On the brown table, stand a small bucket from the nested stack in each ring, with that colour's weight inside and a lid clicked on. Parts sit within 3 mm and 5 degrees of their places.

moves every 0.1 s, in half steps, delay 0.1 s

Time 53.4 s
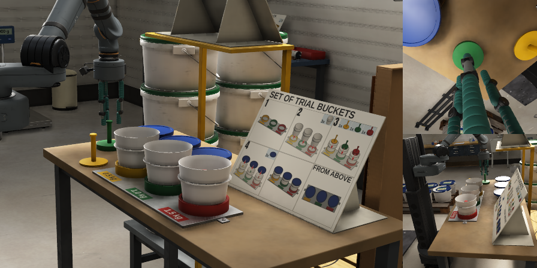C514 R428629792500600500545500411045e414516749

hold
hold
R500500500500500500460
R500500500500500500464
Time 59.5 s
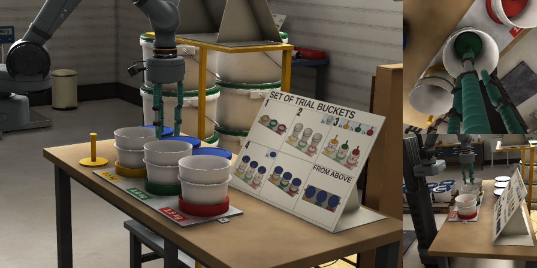C514 R478609689501600501545500411046e430499677

R424488577e453482525
R422500580
R420508579
R422514580
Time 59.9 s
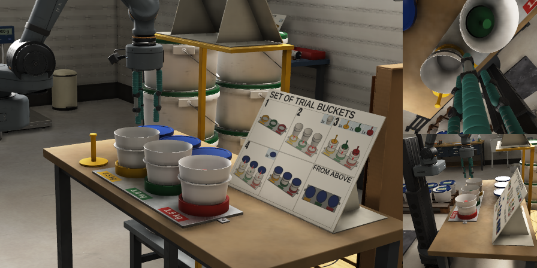C514 R462605705501600500545499411046e419495683

R423518579
R424522577
R424526577
R426530576
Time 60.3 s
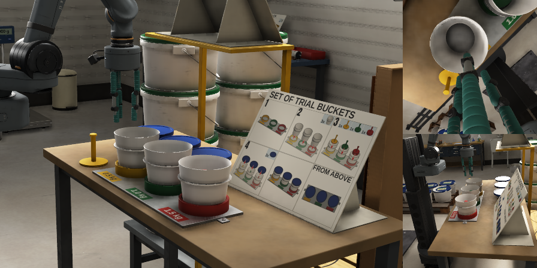C514 R445608722501600500545499411046e414493692

R426532576
R427534574
R431538570
R446540556
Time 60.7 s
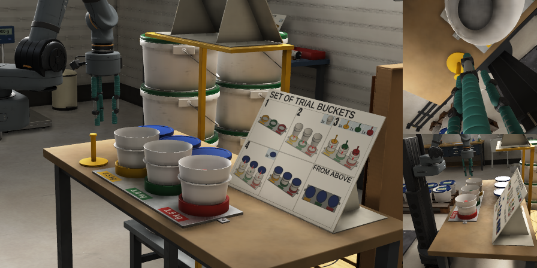C514 R429615738501600499545499411046e411494706

R461536540
R481522521
hold
hold
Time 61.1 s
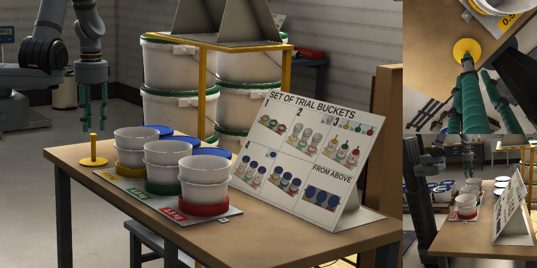C514 R420623747501600499545499411046e410498718

hold
hold
hold
R504518498e507514507
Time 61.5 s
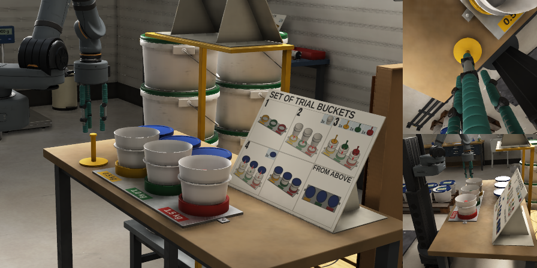C514 R420623747500600500545500411046e410498718

R506536497500500500460
R504542498500500500460
R501536501500500500460
R500522500
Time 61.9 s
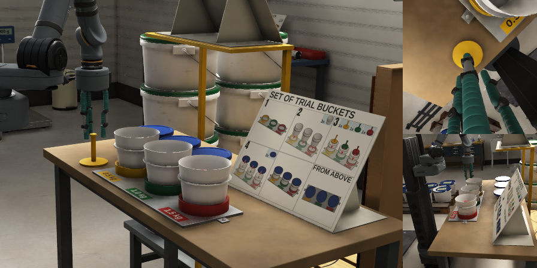C514 R421629747500600500545500411046e412502722

hold
R499498499501500501460
R500498500501500501464
R500500500500500500500
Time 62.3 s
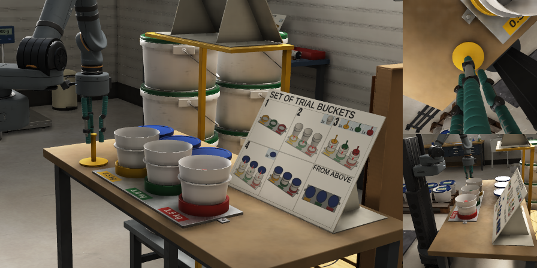C514 R421632747500600500545500410028e413503724

hold
hold
R500478500
R501450499
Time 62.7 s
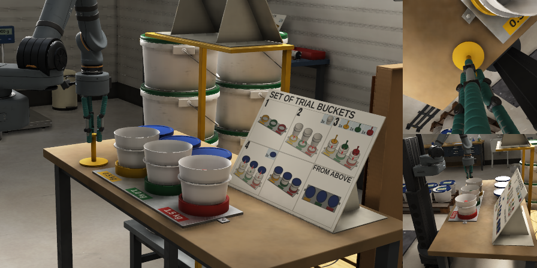C514 R421631747500600500545500410021e413503724

R504422498
R508404494
R516398488
R526402480
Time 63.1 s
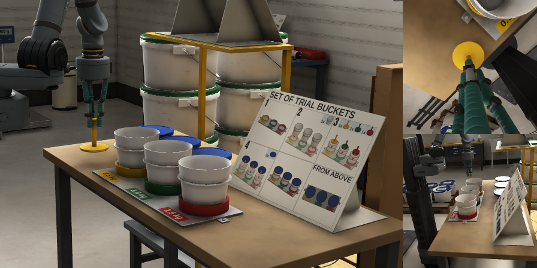C514 R422617746500600500545500411020e409495712

R538410473
R549418467
R562430459
R571442454
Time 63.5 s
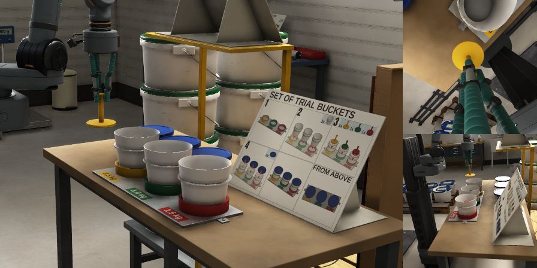C514 R430597741499600500545500411020e406491697

R577460448
R581476447
R573504450
R563530457
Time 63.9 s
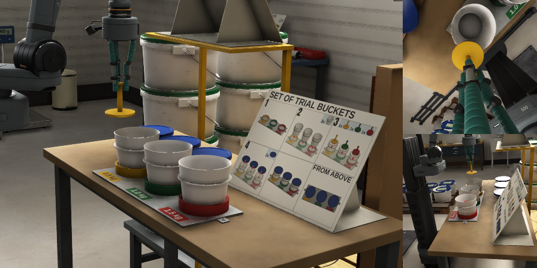C514 R446588730499600500545501411020e408491690

R545560471
R530582482
R514592491
R503590497
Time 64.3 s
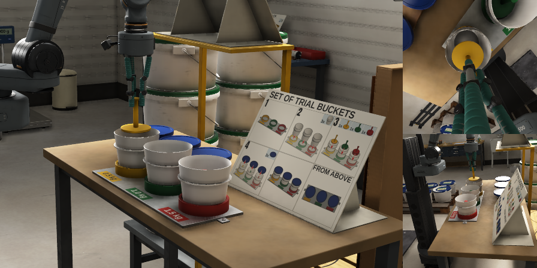C514 R457600723499600500545500411021e417494692

R499576499
R499554501e526524516
R499526501
R497504500
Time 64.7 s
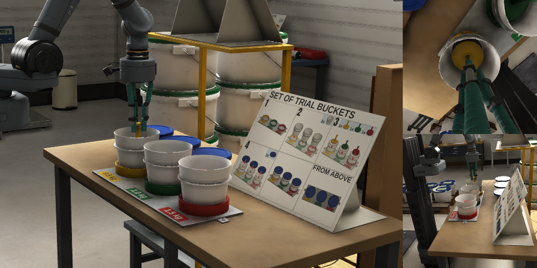C514 R457618722500600500545500410020e426499698

R497496500
hold
R500500500
R500514500
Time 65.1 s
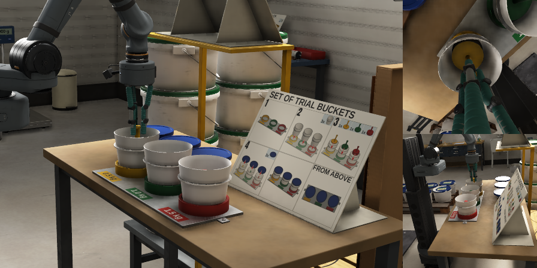C514 R457619722500600500545500410020e426500698

R497528500
R496534499
R499532499
R499524499
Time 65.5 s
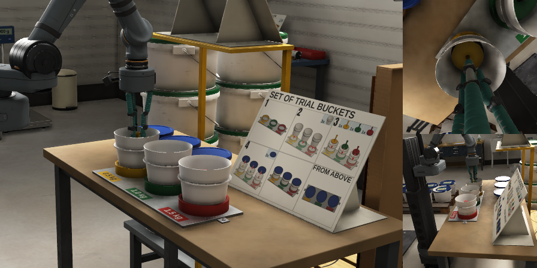C514 R457624722500600500545500411020e429502700

R499518499500500500520
R500510500
R500504500
hold
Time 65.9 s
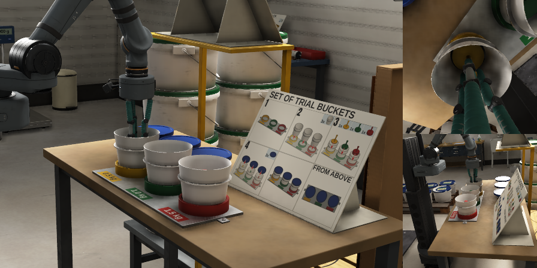C514 R457629722500600500545500410026e431505702

hold
hold
R499500499
hold
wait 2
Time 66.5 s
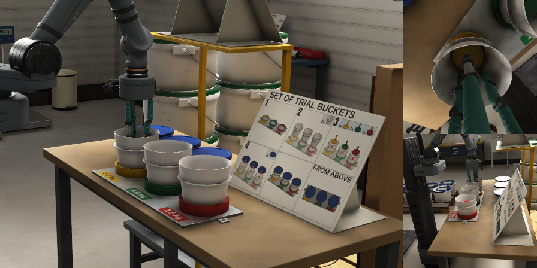C514 R457629722500600500545500410041e431505702

R500472500500500500516
R500442500
R500416500505500494500
R500406500508500488500
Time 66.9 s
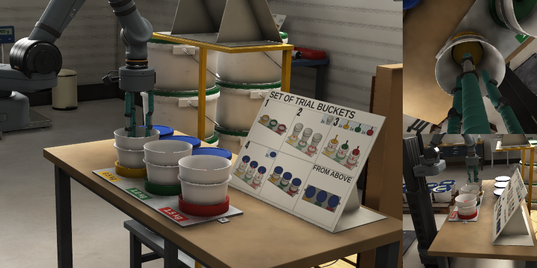C514 R457621722501600501544500410051e428502699

R500412500515500481500
R503424503519500476500
R503430503519500476500
R501436501516500479500
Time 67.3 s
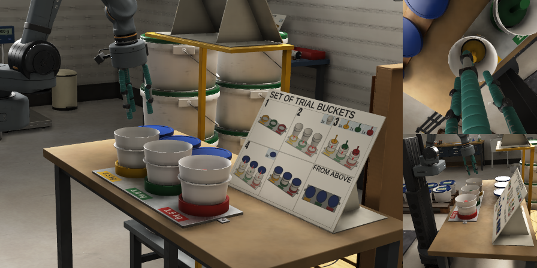C514 R457602723516598513545504411057e412492686

R501462501511500488500
R501488501
hold
hold
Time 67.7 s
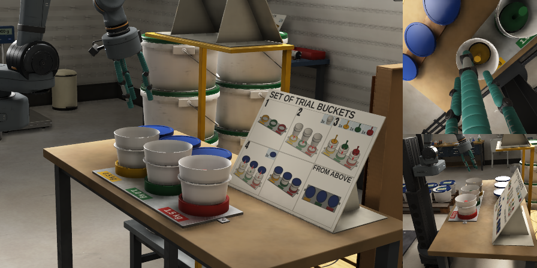C514 R458595723524595519545506411057e403490678

hold
B500505500
B500515500
B500528500
